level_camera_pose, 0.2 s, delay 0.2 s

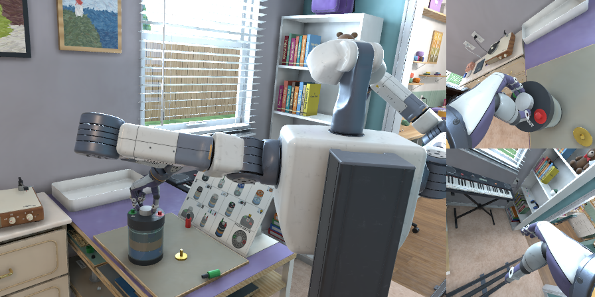R 495 220 1346, 0 100 0, 4 0 100, 96, tips 15 -12 123, 21 106 124, 4 106 125, -13 107 122, -28 104 102. L -225 514 1097, 0 100 0, 89 0 -45, 38, tips 16 -19 124, 24 -72 125, 6 -72 125, -10 -40 60, -21 -40 54. Camera 710, 2 26 97, 100 -7 0
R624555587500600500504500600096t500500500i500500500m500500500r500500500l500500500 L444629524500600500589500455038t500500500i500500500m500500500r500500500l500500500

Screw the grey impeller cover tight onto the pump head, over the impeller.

L444629524500600500531500405023t499485497i499507499m500508498r500499496l500499497
